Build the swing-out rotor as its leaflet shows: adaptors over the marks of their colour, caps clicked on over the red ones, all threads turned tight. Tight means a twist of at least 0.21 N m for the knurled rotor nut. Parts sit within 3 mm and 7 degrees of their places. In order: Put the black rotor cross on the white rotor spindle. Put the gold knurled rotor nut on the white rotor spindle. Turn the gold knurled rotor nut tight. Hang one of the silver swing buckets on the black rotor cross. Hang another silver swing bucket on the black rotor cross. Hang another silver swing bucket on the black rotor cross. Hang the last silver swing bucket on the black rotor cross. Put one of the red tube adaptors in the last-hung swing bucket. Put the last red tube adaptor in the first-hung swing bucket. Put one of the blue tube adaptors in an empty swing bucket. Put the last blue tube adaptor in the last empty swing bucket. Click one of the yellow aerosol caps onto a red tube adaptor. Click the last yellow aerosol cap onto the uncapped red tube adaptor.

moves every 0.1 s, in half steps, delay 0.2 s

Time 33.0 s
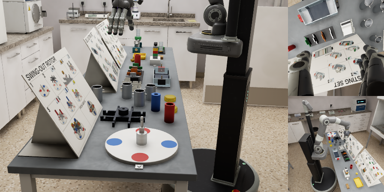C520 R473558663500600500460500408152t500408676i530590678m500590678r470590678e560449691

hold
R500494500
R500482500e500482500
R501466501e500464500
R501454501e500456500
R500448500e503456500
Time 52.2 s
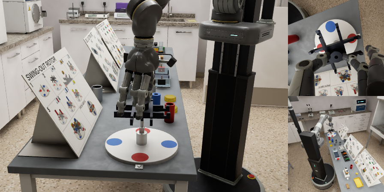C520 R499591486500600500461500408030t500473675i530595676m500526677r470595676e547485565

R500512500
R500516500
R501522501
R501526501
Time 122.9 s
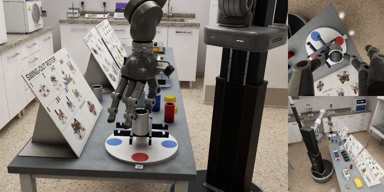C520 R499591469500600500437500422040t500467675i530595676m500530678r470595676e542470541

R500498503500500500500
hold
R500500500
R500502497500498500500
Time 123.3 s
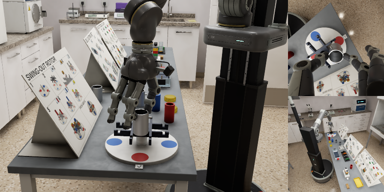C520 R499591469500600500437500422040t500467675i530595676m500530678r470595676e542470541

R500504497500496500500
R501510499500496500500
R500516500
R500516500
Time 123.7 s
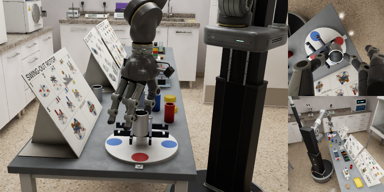C520 R499592468500600500439500421040t500467675i530595676m500530678r470595676e541471541

R500514500
R500516500
R500522500
R500528500
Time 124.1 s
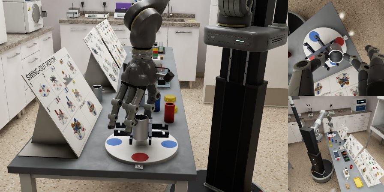C520 R499596468500600500439500421040t500467675i530595676m500530678r470595676e541473540

R501534501
R501536501t500532488m500452476
R500534500
R500526500
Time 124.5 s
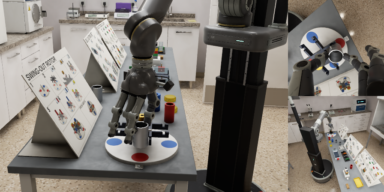C520 R499603468500600500439500421040t500467675i530595676m500530678r470595676e540477538

R500518500
R501510501
hold
hold
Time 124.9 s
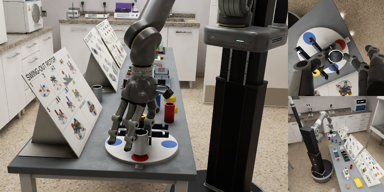C520 R499607468500600500439500421040t500467675i530595676m500530678r470595676e539480537

Rt500516495m500474491
Rt500501500m500499500
Rt500498500m500501500
Rt500497500m500501500
Rt500495500m500501499
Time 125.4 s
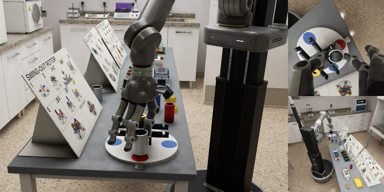C520 R499607468500600500439500421043t500467675i530595676m500534679r470595676e539480537

R501504501m500501499
Rt500495501
Rm500501500
Rt500495501
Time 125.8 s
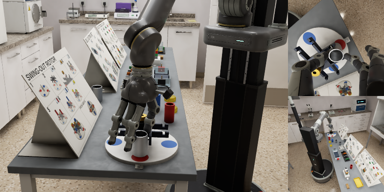C520 R499607468500600500439500421047t500465675i530595676m500535678r470595676e539480537

hold
Rt500495501
hold
hold
R501496501t500496501
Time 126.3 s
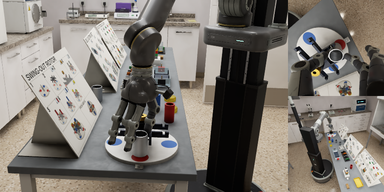C520 R499607468500600500439500421050t500462675i530595676m500535678r470595676e539480537

R501484501t500493501i500509496m500504500r500509496
R500462503t500496500i500517491r500519490
R500446508t500499500i500517490r500519489
R496442523500498500500t500501500i500515490r500514490
R496452542i500513490r500510492e496454539
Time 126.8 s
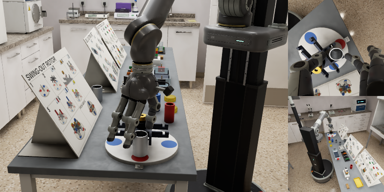C520 R499602469499600500439499421058t500457676i530607670m500538678r470608670e540474539

R491468569501496499500i500510492r500509492e490450551
R485484593501494499500t500501500i500507494r500507494
R483494608500494500500
R485500618500494500500
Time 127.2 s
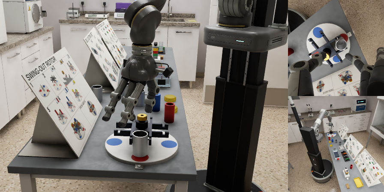C520 R497593481499600500441499419058t500458676i530622659m500539678r470621660e539463550

R484500621501494499500
R484500621501494499500
R484500621501496499500
R483500623501496499500
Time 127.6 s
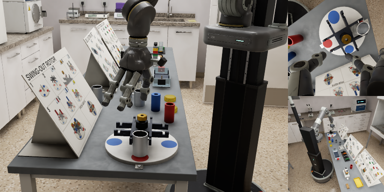C520 R494593506499600499445499416057t500458676i530624657m500539678r470624657e537453564

R483500623501494499500
R483500623501494499500
R483500623501494499500
R483500623501494499500
